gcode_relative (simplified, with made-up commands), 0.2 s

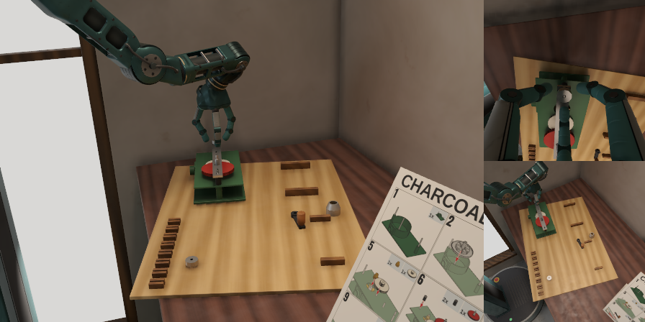R 481 232 103, 0 0 -100, 81 -59 0, 46, tips 0 -31 152, 27 16 153, -27 16 153. Base. Camera 241 -1107 562, 21 91 -37, 97 -25 -5

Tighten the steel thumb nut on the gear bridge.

G91 G1 X-0.1 Y0.0 Z-0.4 A0.0 B0.0 C0.0 S46.2
